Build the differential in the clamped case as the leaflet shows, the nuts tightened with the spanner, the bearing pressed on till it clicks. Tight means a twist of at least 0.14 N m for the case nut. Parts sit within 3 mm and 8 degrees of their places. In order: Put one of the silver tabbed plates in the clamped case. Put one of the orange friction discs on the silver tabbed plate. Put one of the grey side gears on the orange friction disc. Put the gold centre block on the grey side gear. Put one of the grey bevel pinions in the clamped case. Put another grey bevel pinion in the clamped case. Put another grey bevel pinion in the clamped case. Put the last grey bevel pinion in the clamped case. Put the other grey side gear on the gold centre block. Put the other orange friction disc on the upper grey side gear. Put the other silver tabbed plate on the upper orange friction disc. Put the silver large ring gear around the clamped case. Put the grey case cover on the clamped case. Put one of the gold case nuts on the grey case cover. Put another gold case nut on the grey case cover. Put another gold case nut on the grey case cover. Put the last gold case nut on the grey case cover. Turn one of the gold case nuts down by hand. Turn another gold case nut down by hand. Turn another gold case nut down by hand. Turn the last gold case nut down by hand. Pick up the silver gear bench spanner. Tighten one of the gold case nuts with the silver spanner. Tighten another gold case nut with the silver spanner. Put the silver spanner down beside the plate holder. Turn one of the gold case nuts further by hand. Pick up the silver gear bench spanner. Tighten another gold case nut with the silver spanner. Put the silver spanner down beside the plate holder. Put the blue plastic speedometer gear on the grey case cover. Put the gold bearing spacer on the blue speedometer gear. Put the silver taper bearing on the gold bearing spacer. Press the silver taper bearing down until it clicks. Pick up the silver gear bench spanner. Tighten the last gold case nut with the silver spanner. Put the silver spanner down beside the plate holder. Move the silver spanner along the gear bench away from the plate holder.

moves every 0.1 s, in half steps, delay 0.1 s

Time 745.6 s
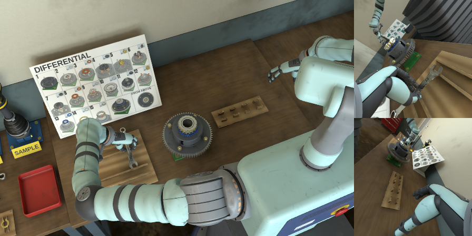C558 R594754448499600500401499517081t513492604i518586605m504586605e675685408 L449780394503600503405503470009t512473604i518450605m504450605e441711322

L497506494
hold
hold
hold
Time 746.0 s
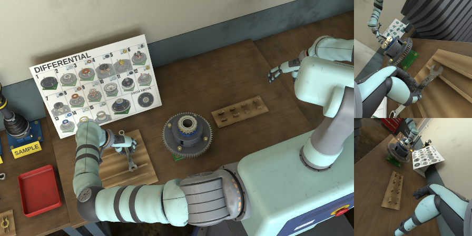C558 R594754448499600500401499517081t513492604i518586605m504586605e675685408 L449781393502600503405503470009t512473604i518450605m504450605e441712322

L501496499
L503496500
hold
L503496500
hold
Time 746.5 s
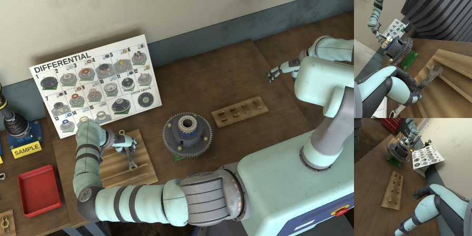C558 R594754448499600500401499517081t513492604i518586605m504586605e675685408 L449781393502600503405503470009t512473604i518450605m504450605e441712322

hold
hold
L500502497499498499500
L500510497496496496500
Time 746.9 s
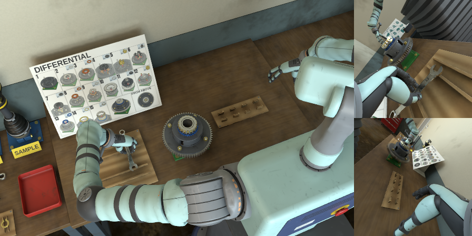C558 R594754448499600500401499517081t513492604i518586605m504586605e675685408 L449782393503600503405503470009t512473604i518450605m504450605e441712322

L500514497496496493500
L501516499496498493500
L501512499
L499506499
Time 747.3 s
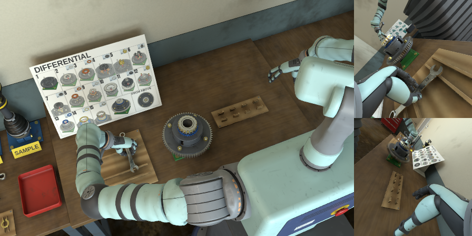C558 R594754448499600500401499517081t513492604i518586605m504586605e675685408 L449785393507600500405507468009t512473604i518450605m504450605e443715325

L500502497
hold
hold
hold
Lt501496499i500502499m500501499
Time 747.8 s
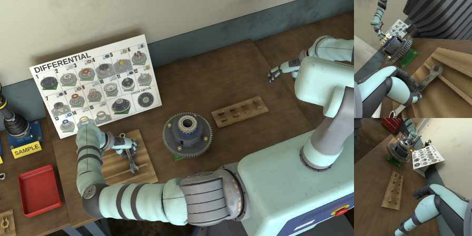C558 R594754448499600500401499517081t513492604i518586605m504586605e675685408 L449786393507600500405507468011t512474604i518450606m504450605e443715325

Lt499500500i500501500m500501500
Lt500501500i500499500m500499500
Lt500502500i500498500m500498500
Lt500502500i500497500m500497500
Lt500503500i500497500m500497500
Lt500501500i500496500m500497500
Lt500501500
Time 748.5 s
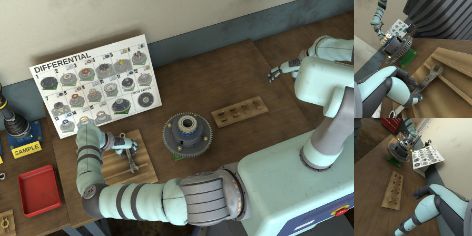C558 R594754448499600500401499517081t513492604i518586605m504586605e675685408 L449786393507600500405507468017t512477604i518446605m504446605e443715325

Lm500498501
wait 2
L499498499
L497498500
hold
